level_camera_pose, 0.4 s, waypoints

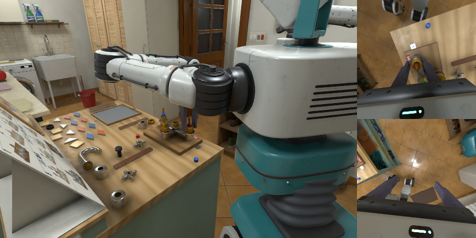R 456 222 851, 0 100 0, 98 0 18, 128. L 39 398 773, 0 100 0, -81 0 -59, 46. Base. Camera 481, -1 42 91, 100 2 0
R614555463500600500598500518128 L510600443500600500419500441046 B500500500

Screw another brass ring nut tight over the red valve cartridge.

L510599443500600500495500400046
